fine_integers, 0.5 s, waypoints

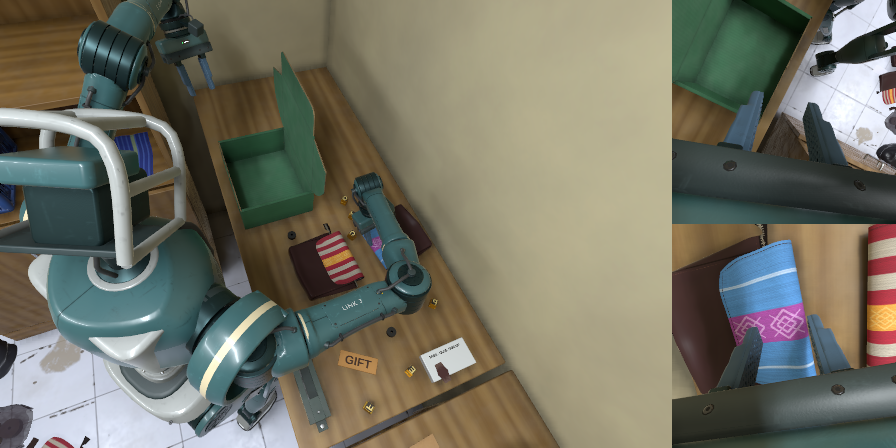R 538 -234 62, 4 -31 -95, -89 41 -18, 45. L 454 303 356, -13 -41 -90, -95 30 0, 41. Base. Camera -8 -375 965, 47 25 -85, 57 -81 8
53818,-23437,6208,15776,-25282,4407,4548,45424,30336,35616,16323,-22244,3722,4056,0,0,0

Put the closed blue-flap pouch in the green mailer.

53996,-23579,2121,15770,-25242,4375,309,45461,30317,35599,16324,-22239,3718,4056,-7,16,0
